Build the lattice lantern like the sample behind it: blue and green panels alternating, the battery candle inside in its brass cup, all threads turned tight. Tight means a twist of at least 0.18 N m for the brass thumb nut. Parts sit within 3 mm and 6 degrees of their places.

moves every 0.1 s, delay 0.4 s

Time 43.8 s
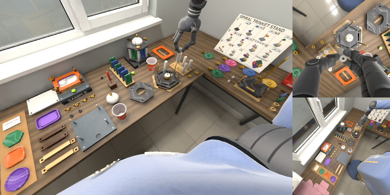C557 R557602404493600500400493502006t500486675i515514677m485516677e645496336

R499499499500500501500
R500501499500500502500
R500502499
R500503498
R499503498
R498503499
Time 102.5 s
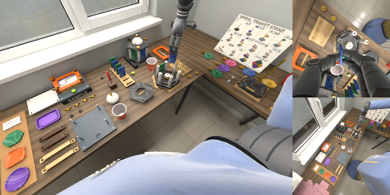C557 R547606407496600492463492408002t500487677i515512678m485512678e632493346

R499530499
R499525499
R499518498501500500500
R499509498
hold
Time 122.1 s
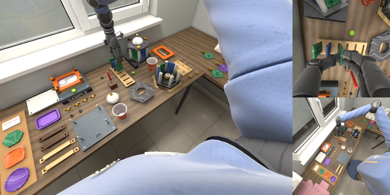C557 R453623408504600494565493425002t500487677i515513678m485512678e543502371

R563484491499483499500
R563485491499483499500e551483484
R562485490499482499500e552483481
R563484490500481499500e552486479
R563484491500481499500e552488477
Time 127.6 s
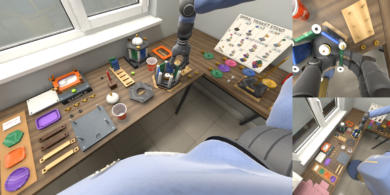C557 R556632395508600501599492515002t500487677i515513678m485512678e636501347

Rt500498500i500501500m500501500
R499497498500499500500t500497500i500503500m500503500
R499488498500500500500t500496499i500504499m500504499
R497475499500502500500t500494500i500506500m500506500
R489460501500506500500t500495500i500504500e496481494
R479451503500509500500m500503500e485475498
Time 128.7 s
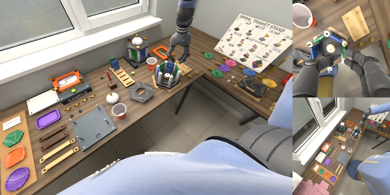C557 R550614396507600501600493504017t500479677i515519678m485520678e634493345

R436507511501518501500e447511527
R437508510501518501500e447513524
R437508510501517501500e446514522
R436508511501517501500e444516520
R436508512501518500500e443517517
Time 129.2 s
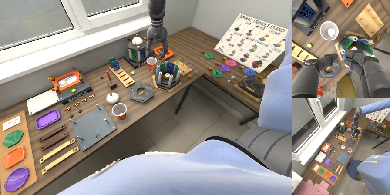C557 R517613402507600498596492474018t500479677i515519678m485520678e606489358

R436508511501517500500e441518514
R437508511501516501500e442519511
R437508511501515501500
R439509510501513500500
R446509509501511500500e442509498
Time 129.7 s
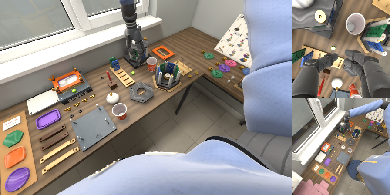C557 R482618409507600495582492443018t500479677i515519678m485520678e574496369

R456509508501508501500e451503495
R471507505501505501500
R484507503501503501500
R493507502
R498506500501500500500
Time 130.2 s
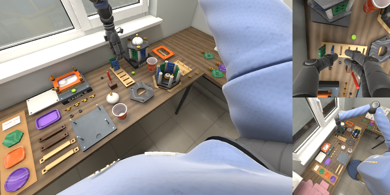C557 R453623414506600493566491426018t500479677i515519678m485520678e541504372

R500503499
hold
hold
hold
hold
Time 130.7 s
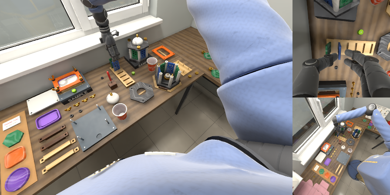C557 R444628416505600494562492422018t500479677i515519678m485520678e532507371

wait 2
R500504500
R500509501
R500514501
R499516500
R499511499
hold
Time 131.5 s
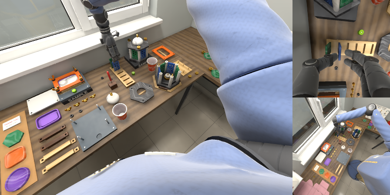C557 R444629417505600494562492422018t500479677i515519678m485520678e532508372

hold
hold
Rt500505500i500496500m500496500
Ri500495500m500495500
Rt500505500m500495500
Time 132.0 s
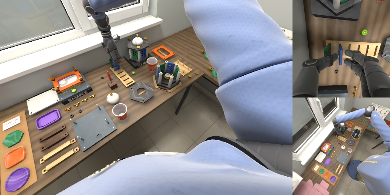C557 R444635417505600494562492422018t500479677i515519678m485520678e531512373

Rt500505500i500495500m500495500
Rt500505500i500495500m500495500
Rt500505500i500495500m500495500
Rt500503498i500498499m500498499
Rt500509496i500494497m500494497
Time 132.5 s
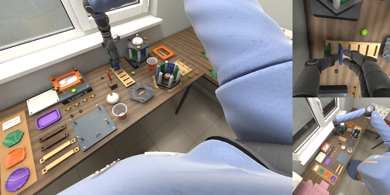C557 R444635417505600494562492422009t500484677i515515678m485516678e531512373

Rt500514493i500490495m500490495
Rt500515493i500489495m500489495
R500497498t500515493
R500489498
R501479498
R509469496m500489496
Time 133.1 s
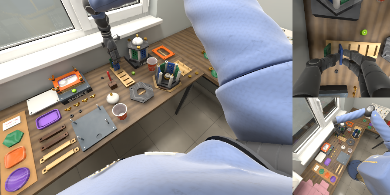C557 R444635417505600494562492422003t500487676i515512678m485512678e531512373

R520464492
R535465486
R546471482e549478497
R553476481e552474493
R555480480e549469488
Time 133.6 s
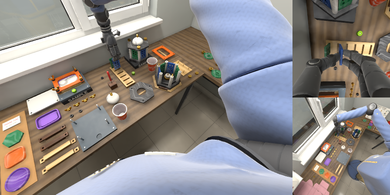C557 R448625416505600494562493422002t500487676i515512678m485512678e535507372

R555482479e550474487
R555483479499501499500e553484488
R556483479e554489488
R556483479e555489485
R555482479e554490483
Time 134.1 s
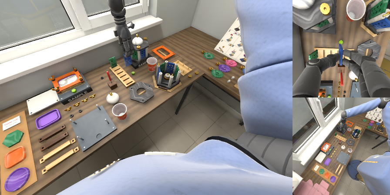C557 R474612407504600495562493422002t500487676i515512678m485512678e561491368

R555482479e553492480
R556482479e553494478
R556483479e553496476
R555483479498500500500e552496473
R555484479
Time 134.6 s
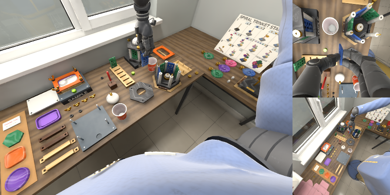C557 R504603396504600495562494422002t500487676i515512678m485512678e592482359

R555489479499501499500
R552497480
R541509484e534512483
R526518489e521513492
R512519495e509512500
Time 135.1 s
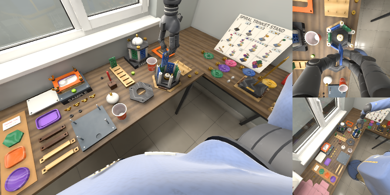C557 R531595386504600494562493422002t500487676i515512678m485512678e622479344

R504516497
R500510499
R500506499
R500502498
hold
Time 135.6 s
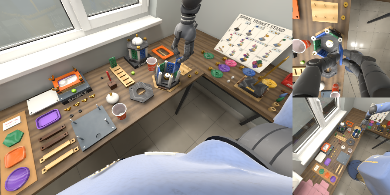C557 R550601380504600494561492421002t500487676i515512678m485512678e638485336

hold
hold
hold
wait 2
R500502500
R500505500500500499500
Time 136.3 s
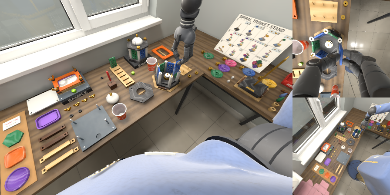C557 R550604380505600494561492421002t500487676i515512678m485512678e639487337

R500507500
R499509499
R499517499500500500500
R499525499e500514509
R500531499e499516510
R499532498e499517510
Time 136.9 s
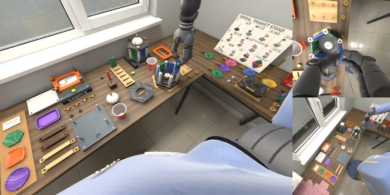C557 R551607380505600494561492421002t500487676i515512678m485512678e638488338

R499527498
R499519498
R500509499
hold
hold
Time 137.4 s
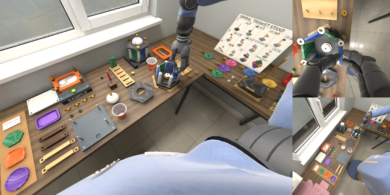C557 R551623380506600493561491421002t500487676i515512678m485512678e637495343

hold
hold
R499499499
hold
hold
hold
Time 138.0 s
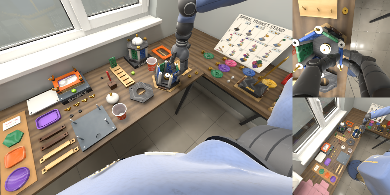C557 R551627380505600493561492421002t500487676i515512678m485512678e637498345

hold
R499500499
R499501499
R499502499
R499503499
R499503499
R499503498
R499503498
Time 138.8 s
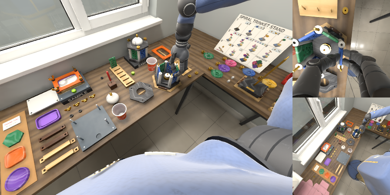C557 R551628380505600493561492421002t500487676i515512678m485512678e637498345

R500503499
R500503499
R499502499
hold
hold
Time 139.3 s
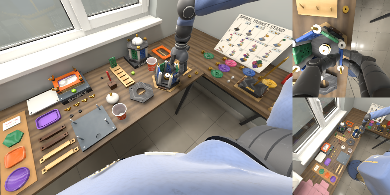C557 R551630380505600493561492421002t500487676i515512678m485512678e636500346

Rt500510496i500492497m500491497
R499499499500501500500t500504499i500497499m500497499
R499499499500500500500t500499500i500501500m500501500
R499498498t500498500i500502500m500502500
R499488498500502500500t500497500i500503500m500503500e502495496
R498475500501507500500t500496500i500504500m500504500e504489492
